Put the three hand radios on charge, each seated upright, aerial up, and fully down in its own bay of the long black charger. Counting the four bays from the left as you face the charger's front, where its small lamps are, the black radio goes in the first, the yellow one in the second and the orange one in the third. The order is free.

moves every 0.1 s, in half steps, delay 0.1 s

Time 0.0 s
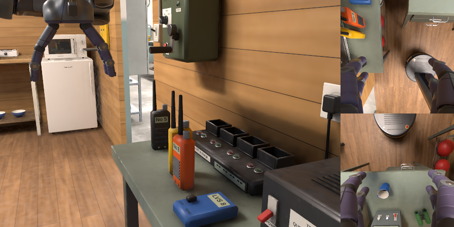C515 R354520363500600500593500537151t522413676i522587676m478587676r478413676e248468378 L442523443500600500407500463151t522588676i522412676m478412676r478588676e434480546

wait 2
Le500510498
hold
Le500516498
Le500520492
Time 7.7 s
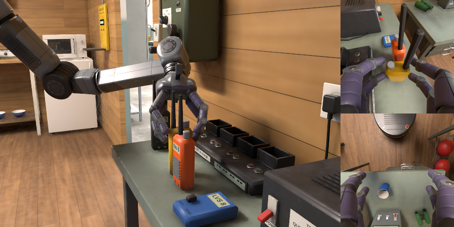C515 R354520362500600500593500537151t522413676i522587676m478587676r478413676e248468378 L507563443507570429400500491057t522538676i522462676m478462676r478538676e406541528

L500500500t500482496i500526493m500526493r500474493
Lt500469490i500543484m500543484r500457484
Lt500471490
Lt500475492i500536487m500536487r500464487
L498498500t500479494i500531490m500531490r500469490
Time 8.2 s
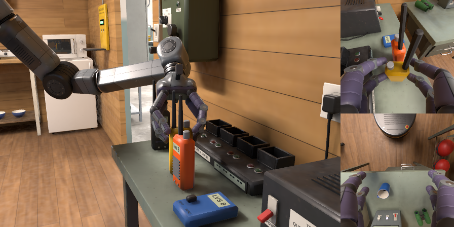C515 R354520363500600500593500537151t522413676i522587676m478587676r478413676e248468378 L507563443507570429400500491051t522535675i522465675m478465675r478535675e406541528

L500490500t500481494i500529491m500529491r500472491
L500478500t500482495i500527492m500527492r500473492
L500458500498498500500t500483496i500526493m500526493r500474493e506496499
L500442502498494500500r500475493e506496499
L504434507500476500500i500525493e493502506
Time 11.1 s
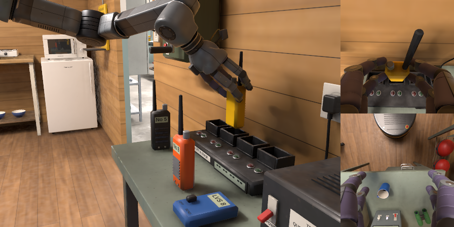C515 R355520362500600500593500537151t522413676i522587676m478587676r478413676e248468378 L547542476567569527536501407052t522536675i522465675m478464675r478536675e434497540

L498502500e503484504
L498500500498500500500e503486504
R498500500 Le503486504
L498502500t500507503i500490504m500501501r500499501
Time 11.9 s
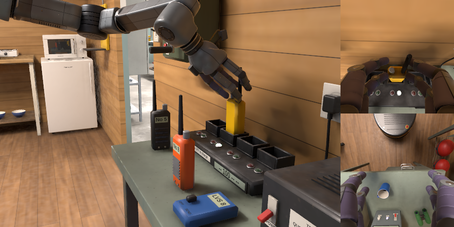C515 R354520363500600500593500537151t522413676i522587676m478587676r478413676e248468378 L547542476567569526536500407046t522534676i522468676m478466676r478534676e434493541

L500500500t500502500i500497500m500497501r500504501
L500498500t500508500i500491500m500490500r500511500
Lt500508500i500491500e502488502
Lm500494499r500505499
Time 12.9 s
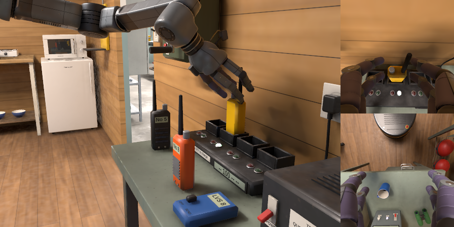C515 R354520363500600500593500537151t522413676i522587676m478587676r478413676e248468378 L547542476567570526536500407065t522542676i522458676m478457676r478543676e435490541

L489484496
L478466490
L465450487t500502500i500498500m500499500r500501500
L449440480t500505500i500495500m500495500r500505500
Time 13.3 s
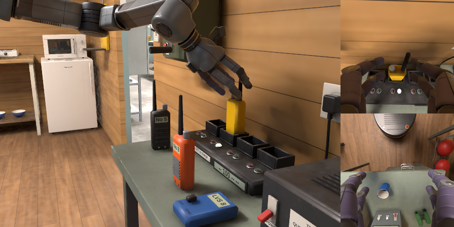C515 R355520363500600500593500537151t522413676i522587676m478587676r478413676e248468378 L544537475567570526536500407065t522542676i522458676m478457676r478543676e434491543

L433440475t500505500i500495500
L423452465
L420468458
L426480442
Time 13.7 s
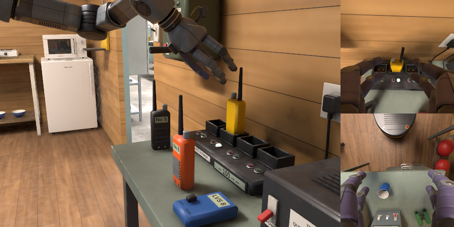C515 R354520363500600500593500537151t522413676i522587676m478587676r478413676e248468378 L529525468567570525536499407074t522547676i522453676m478453676r478547676e433493544

L435488426
L449492423
L463496430
L470496437
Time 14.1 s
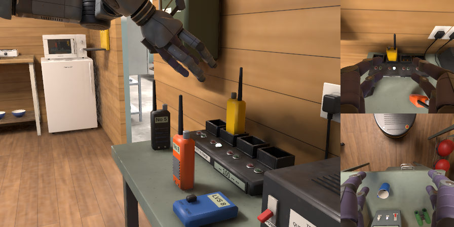C515 R354520362500600500593500537151t522413676i522587676m478587676r478413676e248468378 L516523453567569526536500407075t522547676i522453676m478453676r478547676e439476536

L472496434e513384434
L473498430e507406425
L472502426e502430422
L474500424498500500500
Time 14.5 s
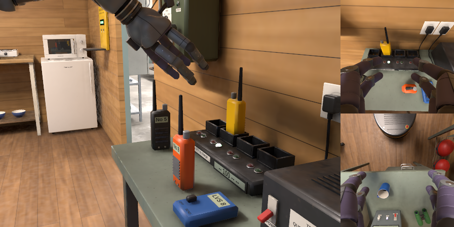C515 R354520363500600500593500537151t522413676i522587676m478587676r478413676e248468378 L510523441567569527537500407075t522547676i522453676m478453676r478547676e441457524

L475498430
L480498445
L487500466
L494500483
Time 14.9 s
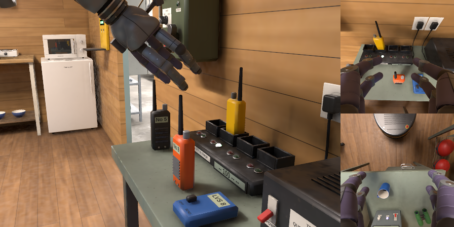C515 R354520362500600500593500537151t522413676i522587676m478587676r478413676e248468378 L505523424567569527537500407075t522547676i522453676m478453676r478547676e439446506

L499498494
L500500498
hold
hold
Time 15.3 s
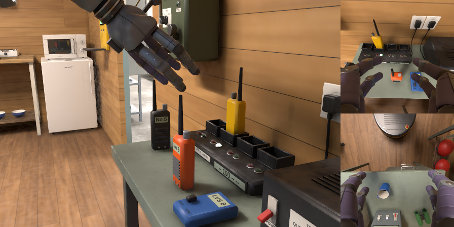C515 R354520363500600500593500537151t522413676i522587676m478587676r478413676e248468378 L504523423567569526537500407075t522547676i522453676m478453676r478547676e439446505

L500500500
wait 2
L498510502
L498522502
L500542502
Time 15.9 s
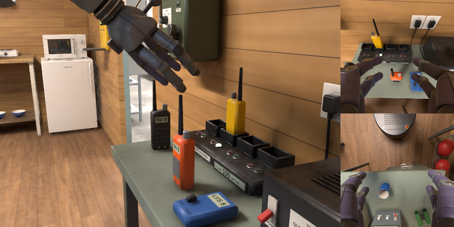C515 R354520363500600500593500537151t522413676i522587676m478587676r478413676e248468378 L504525423567569526537500407075t522547676i522453676m478453676r478547676e439447505

L502560502
L503576504e505522485
L503584504e504524481
L505586505e497506468
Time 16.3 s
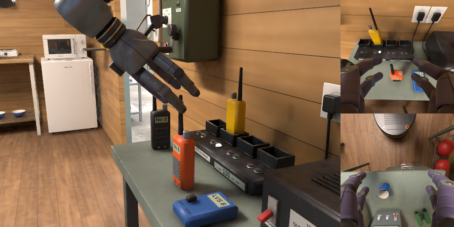C515 R354520362500600500593500537151t522413676i522587676m478587676r478413676e248468378 L505539424567569527537500407075t522547676i522453676m478453676r478547676e440451500

L505582503e496506462
L505572503e494502460
L505562505e495504464
L507544503e495502475
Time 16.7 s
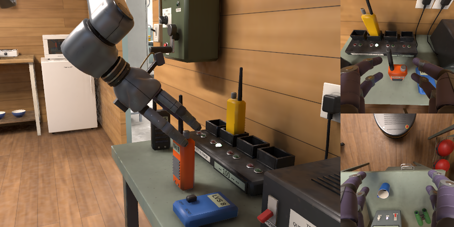C515 R354520362500600500593500537151t522413676i522587676m478587676r478413676e248468378 L506556424567569527537500407075t522547676i522453676m478453676r478547676e439451491

L502530502t500496500i500504500m500504500r500496500e496502482
L502516502t500488500i500512500m500512500r500488500e498502492
L500506500t500488500i500512500
Lt500489500i500512500m500512500r500488500
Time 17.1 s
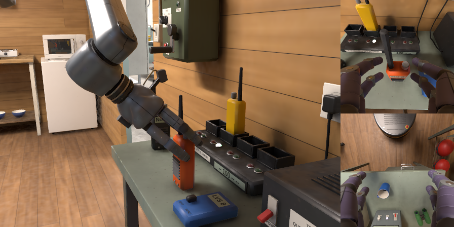C515 R354520363500600500593500537151t522413676i522587676m478587676r478413676e248468378 L507562425567569527537500407062t522540676i522459676m478459676r478541676e438452488

Lt500495498i500509497m500509498r500491498
Lt500484495i500525492m500524493r500476493
Lt500473490i500539484m500538485r500461485
Lt500473491i500539485m500538485r500461485
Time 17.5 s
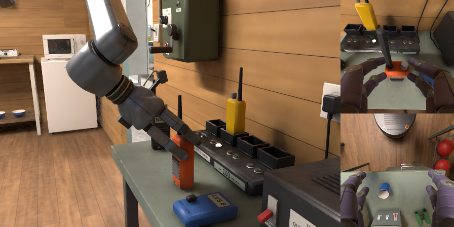C515 R354520363500600500593500537151t522413676i522587676m478587676r478413676e248468378 L507563425567569526537500407051t522536675i522465675m478465675r478536675e438452488

Lt500473491m500538485r500461485
hold
hold
Lm500538486
L498496500
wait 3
L498486498
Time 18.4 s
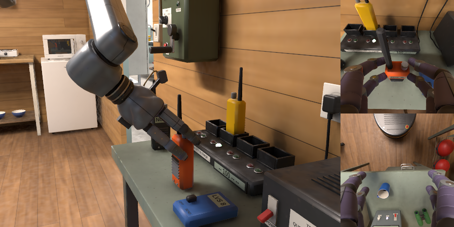C515 R354520362500600500593500537151t522413676i522587676m478587676r478413676e248468378 L507562425567569526537500407051t522535675i522465675m478465675r478535675e438452488

L498472500
L500448502
L508428507
L526418517
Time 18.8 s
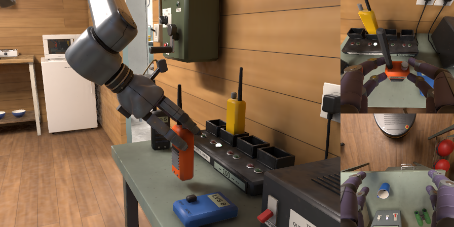C515 R355520362500600500593500537151t522413676i522587676m478587676r478413676e248468378 L508552425567569526537499407051t522535675i522465675m478465675r478535675e438448493

L545422531
L566440541500500500500
L578460549e508510545
L584476552e508520539
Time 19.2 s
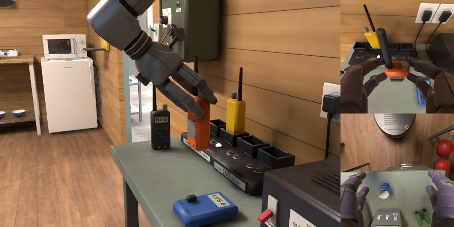C515 R354520363500600500593500537151t522413676i522587676m478587676r478413676e248468378 L521539434567570526536500407051t522535675i522465675m478465675r478535675e439446504

L587484553
L585490554
L585494554
L583498552
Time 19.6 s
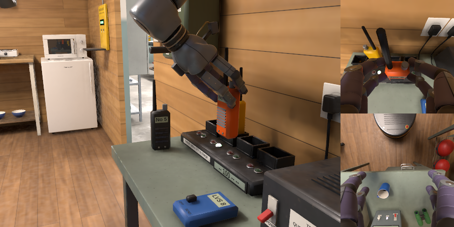C515 R354520363500600500593500537151t522413676i522587676m478587676r478413676e248468378 L541537446567570526537500407051t522535675i522465675m478465675r478535675e440450509

L578504549
L561510536
L540516524500502498500
L519514512
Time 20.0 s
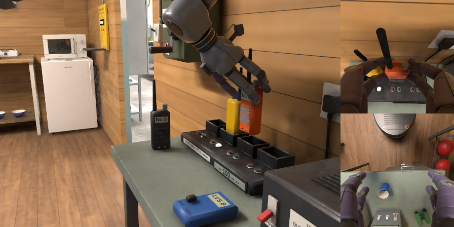C515 R355520363500600500593500537151t522413676i522587676m478587676r478413676e248468378 L555540454567570526536500407051t522535675i522465675m478465675r478535675e441454507

L505508503
L498504498
L496504499
L498504500
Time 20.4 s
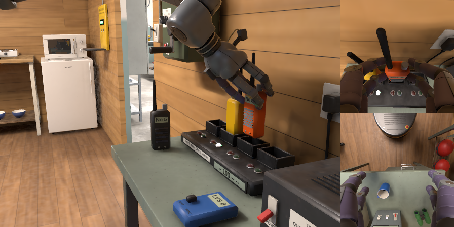C515 R354520363500600500593500537151t522413676i522587676m478587676r478413676e248468378 L556542455567569526536500407051t522535675i522465675m478465675r478535675e441455507

L500502500
L498500500
hold
L498498500
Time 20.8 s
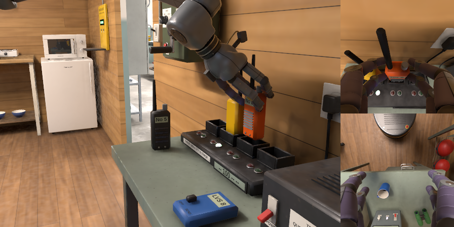C515 R355520363500600500593500537151t522413676i522587676m478587676r478413676e248468378 L556543455567569526536500407051t522535675i522465675m478465675r478535675e441455507

hold
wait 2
L498500500
L498502502
L498504502
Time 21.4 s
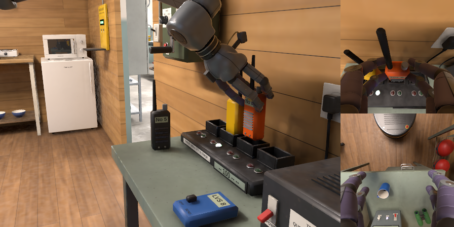C515 R355520363500600500593500537151t522413676i522587676m478587676r478413676e248468378 L556543455567569525536499407051t522535675i522465675m478465675r478535675e441455506

L498506500
L498508500
L500508500
L500508500
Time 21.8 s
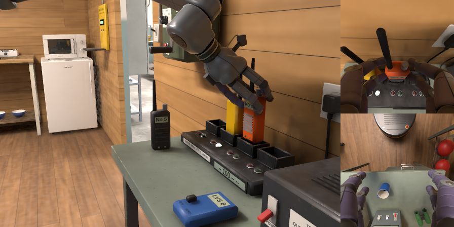C515 R355520363500600500593500537151t522413676i522587676m478587676r478413676e248468378 L556545455567569526536500407051t522535675i522465675m478465675r478535675e441456506

L498508498500502500500
L498508500
L498508502
L498508500
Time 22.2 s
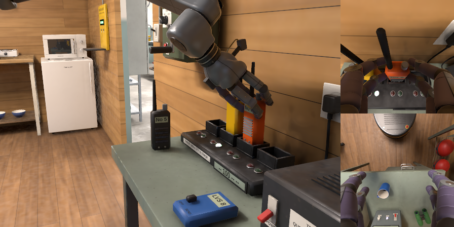C515 R355520363500600500593500537151t522413676i522587676m478587676r478413676e248468378 L556548455567569525535500406051t522535675i522465675m478465675r478535675e442457505

L500508498
L500506498
L498508500
L498508500
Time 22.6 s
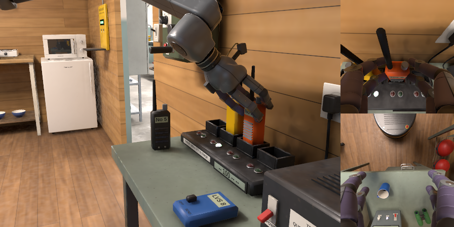C515 R355520362500600500593500537151t522413676i522587676m478587676r478413676e248468378 L556551455567569525535500406051t522535675i522465675m478465675r478535675e442458504

L498508500
L498506498
L498508498
L498508500
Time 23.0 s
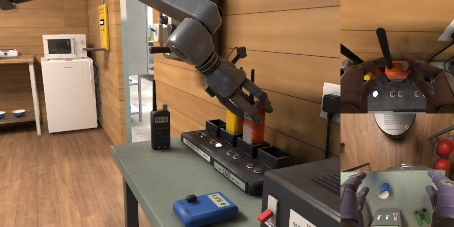C515 R355520363500600500593500537151t522413676i522587676m478587676r478413676e248468378 L556552455568569525535500406051t522535675i522465675m478465675r478535675e442458503

L498512500
L500516500
L500500500
hold
